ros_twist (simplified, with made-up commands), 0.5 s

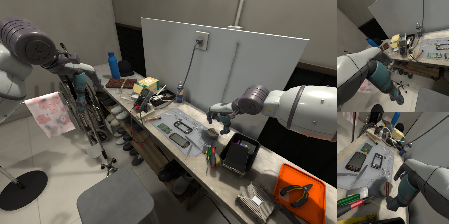R 823 -186 69, 3 -4 -100, 84 54 0, 41, tips 21 15 147, 22 100 148, 9 54 84. L 726 346 275, 0 0 -100, -100 0 0, 119, tips 22 14 152, 30 -130 154, 6 -130 154. Camera 261 7 574, 79 7 -60, 8 -100 0

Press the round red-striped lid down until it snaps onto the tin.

right_twist: {linear: {x: 0.000, y: -0.002, z: 0.003}, angular: {x: 0.00, y: 0.00, z: 0.00}}
right_gripper: {position: 0.041}
right_thumb: {thumb_x: 0.020, thumb_y: 0.008, thumb_z: 0.001}
right_index: {index_x: 0.000, index_y: 0.014, index_z: 0.001}
right_middle: {middle_x: 0.000, middle_y: 0.001, middle_z: 0.016}
left_twist: {linear: {x: 0.000, y: 0.000, z: 0.000}, angular: {x: 0.00, y: 0.00, z: 0.00}}
left_gripper: {position: 0.119}
left_thumb: {thumb_x: 0.000, thumb_y: 0.000, thumb_z: 0.000}
left_index: {index_x: 0.000, index_y: 0.000, index_z: 0.000}
left_middle: {middle_x: 0.000, middle_y: 0.000, middle_z: 0.000}
